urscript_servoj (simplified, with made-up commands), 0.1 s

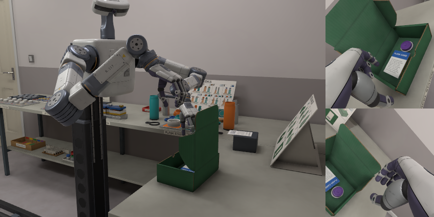R joints 49 43 -24 112 54 -92 19, 571 -241 1106, 6 2 -100, 95 32 6, 28, tips 15 25 125, 21 68 125, 4 68 125, -13 69 122, -27 71 110. L joints 69 31 -90 111 34 -57 56, 518 -21 933, 11 -9 -99, -80 59 -14, 51, tips 15 -1 124, 15 -92 125, 6 -44 74, -10 -40 66, -22 -40 59. Torso joints 743. Base. Camera 1060 -1052 1280, -53 82 -20, 84 55 0
right: servoj([0.8549, 0.7546, -0.4185, 1.9518, 0.9432, -1.6140, 0.3347])
right: rq_move(181)
right: set_thumb([0.015, 0.025, 0.125])
right: set_index([0.021, 0.068, 0.125])
right: set_middle([0.004, 0.068, 0.125])
right: set_ring([-0.013, 0.069, 0.122])
right: set_little([-0.027, 0.071, 0.110])
left: servoj([1.2067, 0.5347, -1.5654, 1.9347, 0.5868, -0.9936, 0.9837])
left: rq_move(119)
left: set_thumb([0.015, -0.001, 0.124])
left: set_index([0.015, -0.092, 0.125])
left: set_middle([0.006, -0.044, 0.074])
left: set_ring([-0.010, -0.040, 0.066])
left: set_little([-0.022, -0.040, 0.059])
set_torso([0.743])
set_base([0.000, 0.000, 0.0000])

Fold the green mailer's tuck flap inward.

right: servoj([0.9522, 0.6199, -0.5269, 1.8914, 0.8107, -1.6540, 0.4399])
right: set_ring([-0.013, 0.070, 0.122])
left: servoj([1.2451, 0.6385, -1.6070, 1.9315, 0.7168, -0.7790, 0.7700])
left: set_little([-0.021, -0.039, 0.059])
